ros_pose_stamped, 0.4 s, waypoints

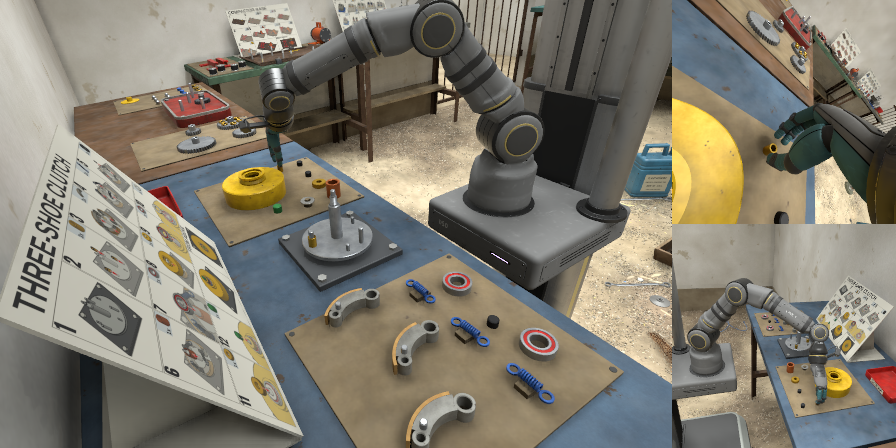R 427 -357 32, -1 0 -100, -26 -97 0, 22, tips 12 22 104, 20 56 105, 5 57 105. Base. Camera 731 495 405, -39 -75 -54, -86 51 -8
pose: {position: {x: 0.4270, y: -0.3571, z: 0.0323}, orientation: {x: -0.992, y: 0.129, z: 0.004, w: 0.002}}
gripper: {position: 0.0215}
thumb: {thumb_x: 0.0122, thumb_y: 0.0223, thumb_z: 0.1043}
index: {index_x: 0.0204, index_y: 0.0560, index_z: 0.1049}
middle: {middle_x: 0.0055, middle_y: 0.0568, middle_z: 0.1054}
base: {forward: 0.0000, left: 0.0000, turn_left: 0.000}

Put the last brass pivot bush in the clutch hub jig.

pose: {position: {x: 0.4267, y: -0.3570, z: 0.0184}, orientation: {x: -0.992, y: 0.129, z: 0.003, w: 0.001}}
gripper: {position: 0.0216}
thumb: {thumb_x: 0.0123, thumb_y: 0.0221, thumb_z: 0.1043}
index: {index_x: 0.0203, index_y: 0.0555, index_z: 0.1049}
middle: {middle_x: 0.0054, middle_y: 0.0570, middle_z: 0.1053}
base: {forward: 0.0003, left: -0.0002, turn_left: 0.001}
